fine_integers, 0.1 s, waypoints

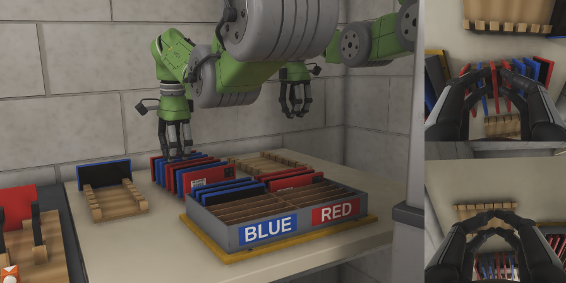R 472 -334 171, 0 0 -100, -98 22 0, 0, tips 18 -7 146, 18 6 146, -18 7 146, -18 -6 146. L 511 68 110, 11 -3 -99, 97 -22 11, 16, tips 18 16 146, 18 -16 146, -18 -16 147, -18 15 146. Base. Camera -255 531 317, 78 -59 -20, -61 -79 -4
47194,-33395,17127,-19628,24523,34,0,1834,-743,14555,1842,552,14631,-1842,679,14608,-1842,-623,14558,51063,6826,11043,23862,18962,966,1556,1842,1559,14614,1842,-1597,14613,-1842,-1565,14650,-1842,1541,14596,0,0,0

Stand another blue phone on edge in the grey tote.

47141,-33410,17163,-19761,24523,54,0,1833,-370,14520,1842,219,14486,-1842,360,14427,-1842,-232,14419,58280,11027,11021,23704,18878,1227,1520,1842,1565,14612,1842,-1547,14608,-1842,-1432,14645,-1842,1551,14592,-24,5,1
